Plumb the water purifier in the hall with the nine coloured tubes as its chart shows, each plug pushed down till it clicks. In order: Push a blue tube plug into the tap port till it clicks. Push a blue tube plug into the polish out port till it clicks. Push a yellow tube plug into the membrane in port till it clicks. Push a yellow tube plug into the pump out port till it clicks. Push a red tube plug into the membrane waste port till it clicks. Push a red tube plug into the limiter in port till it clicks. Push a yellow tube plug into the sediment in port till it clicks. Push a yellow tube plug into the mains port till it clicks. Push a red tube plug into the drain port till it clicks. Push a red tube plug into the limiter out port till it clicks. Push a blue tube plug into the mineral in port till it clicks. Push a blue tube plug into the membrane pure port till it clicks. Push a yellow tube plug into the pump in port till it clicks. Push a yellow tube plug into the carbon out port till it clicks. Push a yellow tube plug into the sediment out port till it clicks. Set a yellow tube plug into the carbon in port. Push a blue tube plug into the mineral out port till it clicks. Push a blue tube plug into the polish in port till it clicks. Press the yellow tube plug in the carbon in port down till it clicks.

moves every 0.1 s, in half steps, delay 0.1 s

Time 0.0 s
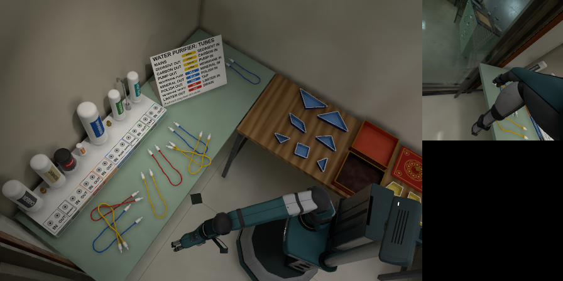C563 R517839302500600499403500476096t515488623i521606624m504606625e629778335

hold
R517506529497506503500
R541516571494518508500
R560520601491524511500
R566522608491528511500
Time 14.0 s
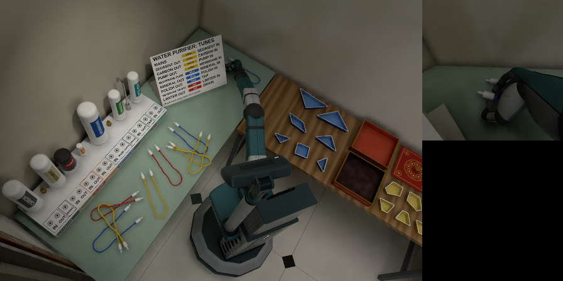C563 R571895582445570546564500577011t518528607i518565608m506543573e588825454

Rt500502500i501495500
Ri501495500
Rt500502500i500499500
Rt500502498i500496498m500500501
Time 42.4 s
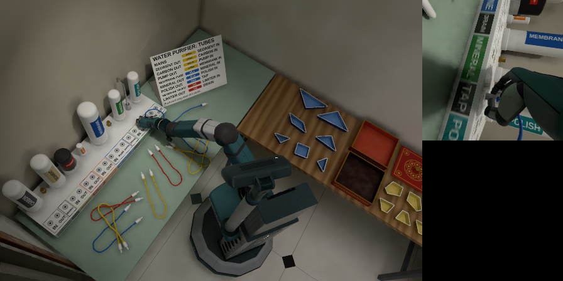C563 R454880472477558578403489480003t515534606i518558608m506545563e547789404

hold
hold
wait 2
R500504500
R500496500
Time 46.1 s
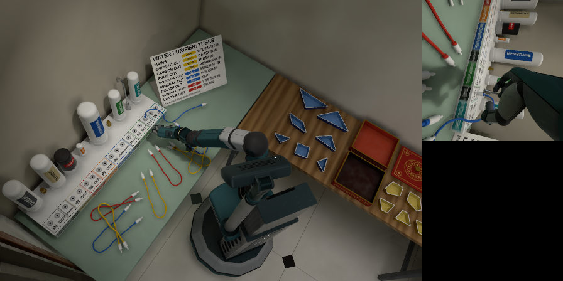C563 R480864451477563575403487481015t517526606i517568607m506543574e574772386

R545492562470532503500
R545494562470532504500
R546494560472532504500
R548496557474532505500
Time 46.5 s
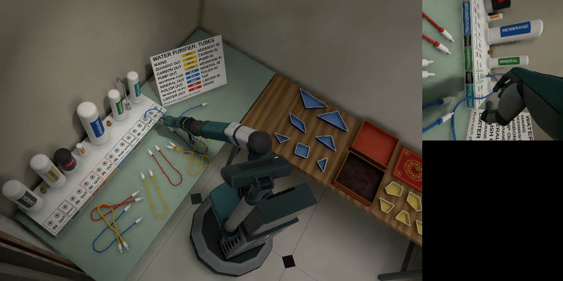C563 R489863463491577563402483507015t517526606i517568607m506543574e577771387

R547496555476532505500
R547498555476532505500
R549498555477532507500
R550498557477532507500
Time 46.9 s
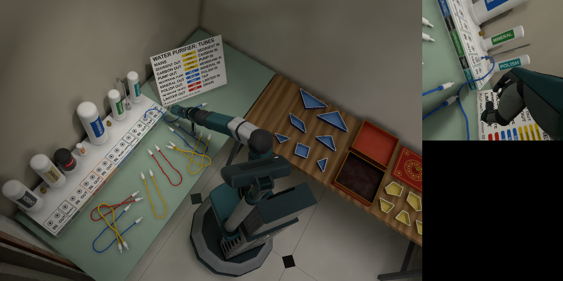C563 R499863473501588548407483532015t517526606i517568607m506543574e579771389

R550498557477534507500
R550498557477534507500
R551498554479534508500
R551500554481534507500
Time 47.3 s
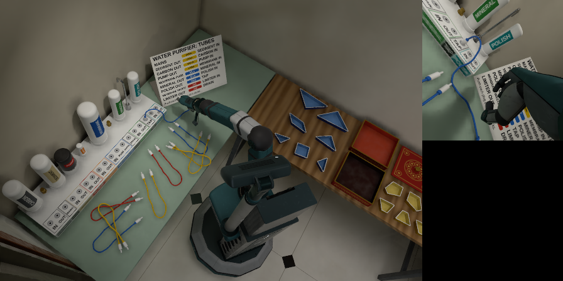C563 R509863484505595531419486557015t517526606i517568607m506543574e579772393

R548500553481532507500
R546508551481532507500
R545518547481530507500
R546534545483530507500
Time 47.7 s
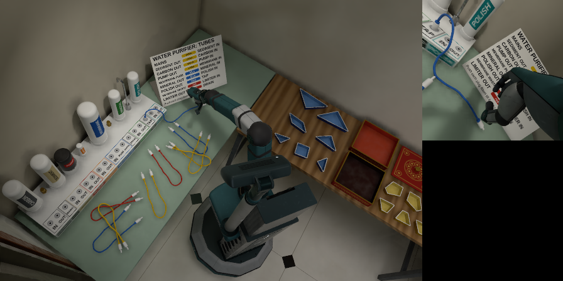C563 R519864494505599515436491576015t517526606i517568607m506543574e578774399

R546548545485530506500
R542560544485528506500
R539570543488528508500
R532558532491520505500
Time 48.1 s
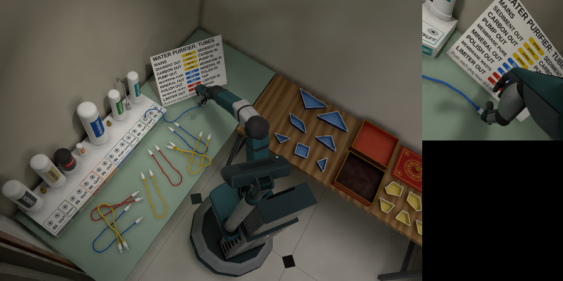C563 R528873502501600502454499589015t517526606i517568607m506543574e577778408

R519530515496510501500
hold
hold
R502500499500500500500
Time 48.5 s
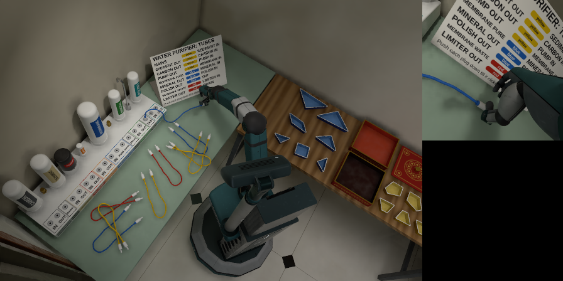C563 R531881506499600497463502593015t517526606i517568607m506543574e576781414

hold
R500500500
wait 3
R500500500505490495500t500499500
R498500499509482489500
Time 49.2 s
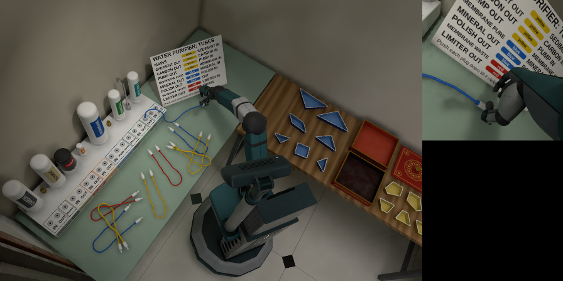C563 R532881506499600497463502593015t517526606i517568607m506543574e576781414

R498500499511478488500
R499502498509480489500
R499504498509480489500
R498506499509480489500
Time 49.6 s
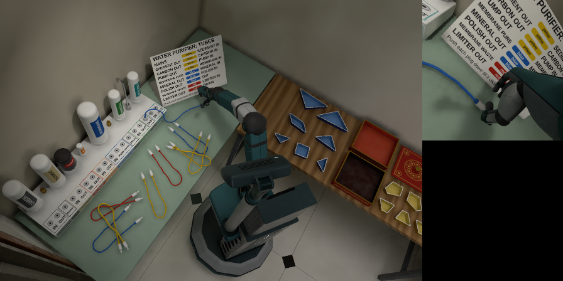C563 R532881506507600505450499587016t517525606i517568607m506543574e576780413

R497506497509482489500
R499508498509482489500
R499508498507484490500
R499510498508486491500
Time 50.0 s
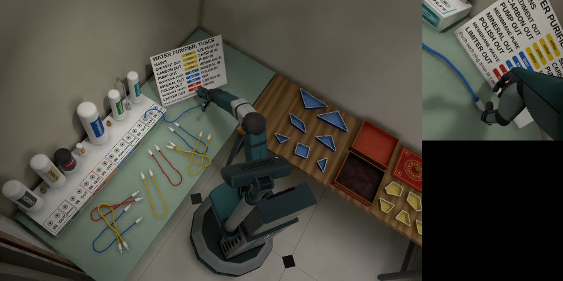C563 R532883506514598514437498578016t517525606i517568607m506543574e575781413

R499512498508486491500
R502514499506488492500
R502516499504490493500
R502518499505492495500
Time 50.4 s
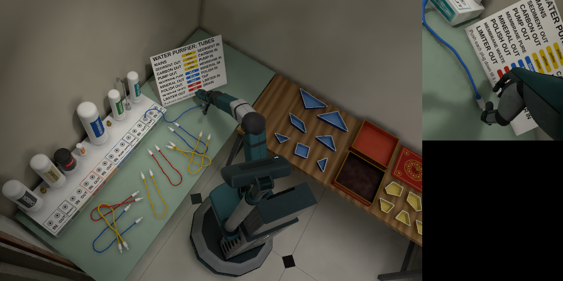C563 R532885506518596520430499572016t517525606i517568607m506543574e575781414

R500520500503494497500
R502522499503496497500
R504532501
R504538501
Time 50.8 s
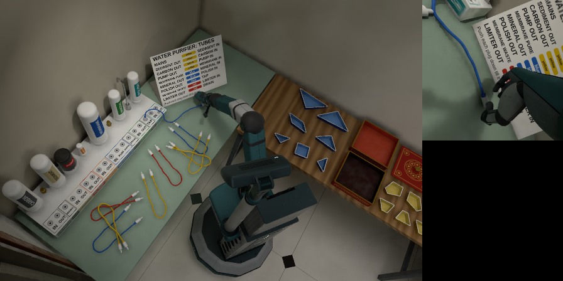C563 R532889506520595523427499568016t517525606i517568607m506543574e574782416

R502526501
hold
R502500499
hold
